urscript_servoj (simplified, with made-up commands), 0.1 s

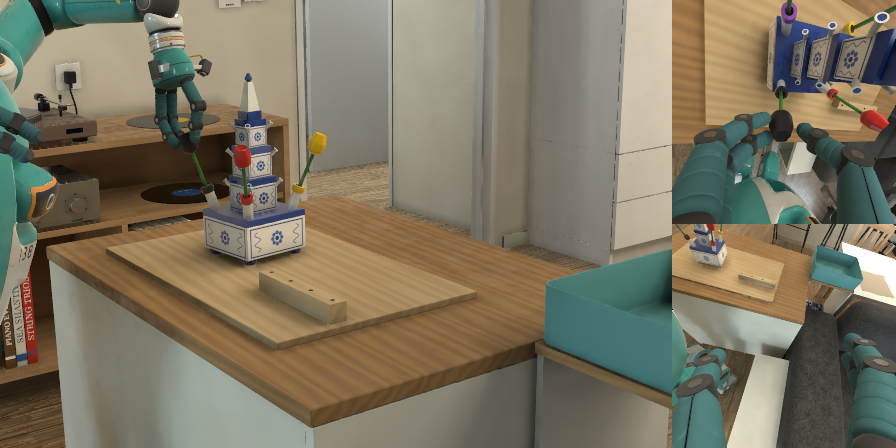R joints -31 48 118 135 -43 98 -113, 155 -406 334, 69 31 -66, 56 -79 22, 126, tips 0 -75 146, 12 74 147, -12 74 147. L joints 93 105 -54 127 -63 75 -9, 396 269 216, 14 -28 -95, 52 -79 31, 26, tips 0 23 146, 12 -23 147, -12 -18 146. Torso joints 419. Base. Camera 292 -1537 537, 19 95 -26, 98 -20 -2
right: servoj([-0.5429, 0.8422, 2.0676, 2.3493, -0.7523, 1.7169, -1.9793])
right: rq_move(0)
right: set_thumb([0.000, -0.075, 0.146])
right: set_index([0.012, 0.074, 0.147])
right: set_middle([-0.012, 0.074, 0.147])
left: servoj([1.6271, 1.8395, -0.9485, 2.2211, -1.1045, 1.3116, -0.1625])
left: rq_move(202)
left: set_thumb([0.000, 0.023, 0.146])
left: set_index([0.012, -0.023, 0.147])
left: set_middle([-0.012, -0.018, 0.146])
set_torso([0.419])
set_base([0.000, 0.000, 0.0000])

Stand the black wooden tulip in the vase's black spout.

right: servoj([-0.5426, 0.8419, 2.0667, 2.3488, -0.7528, 1.7172, -1.9800])
left: servoj([1.6743, 1.8430, -0.9007, 2.2225, -1.0530, 1.3766, -0.1266])
left: rq_move(168)
left: set_thumb([0.000, 0.031, 0.146])
left: set_index([0.012, -0.029, 0.147])
left: set_middle([-0.012, -0.030, 0.146])
set_base([0.000, 0.000, 0.0001])
